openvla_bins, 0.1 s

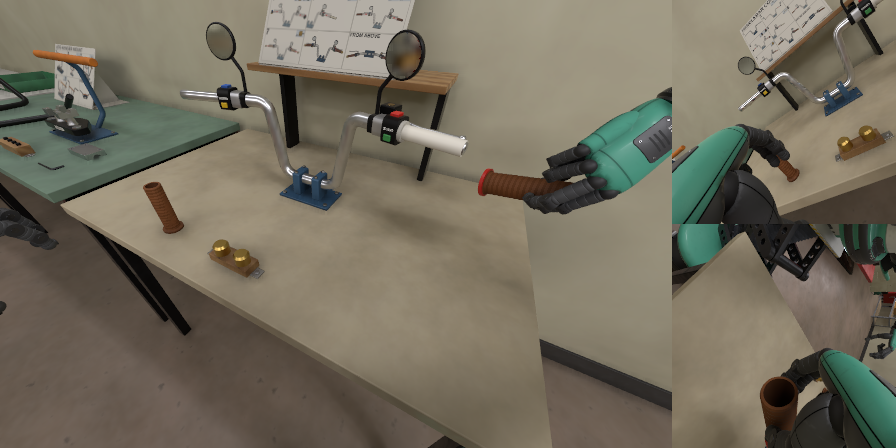R 316 -51 373, -26 17 95, -67 67 -31, 31, tips 14 24 124, 23 70 125, 6 71 125, -10 43 56, -22 42 51. L -384 58 293, 10 40 91, -24 90 -37, 66, tips 15 -6 124, 23 -87 126, 7 -87 125, -10 -41 66, -22 -39 59. Base. Head -6 26. Camera 427, 2 -77 -64

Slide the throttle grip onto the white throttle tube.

127 120 130 143 121 124 43 128 128 128 128 128 128 128 128 128 128 128 128 128 128 128 128 128 128 128 128 128 175 128 128 128 128 128 128 128 128 128 128 128 128 128 128 128 128 128 128 128 128
